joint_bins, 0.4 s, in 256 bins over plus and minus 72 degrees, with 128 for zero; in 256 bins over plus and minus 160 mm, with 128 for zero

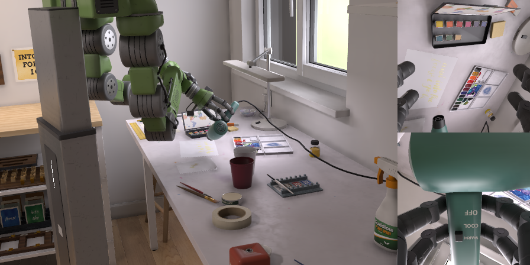R joints -51 10 26 83 74 136 69, 513 27 163, 62 -48 -63, 20 86 -47, 29, tips 18 -22 146, 18 23 146, -18 23 146, -18 -22 146. L joints 37 -4 62 70 149 151 -89, 517 382 208, 43 -27 -86, 89 -3 45, 109, tips 19 63 147, 18 -62 147, -18 -63 146, -18 63 147. Torso joints 652. Base. Camera -527 -1574 649, 48 84 -27, 86 -51 -5

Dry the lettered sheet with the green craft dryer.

154 109 145 155 152 136 93 29 128 128 128 128 128 128 128 128 128 128 128 128 128 128 128 128 128 128 128 220 128 128 128 128 128 128 128 128 128 128 128 128 128 128 128 128
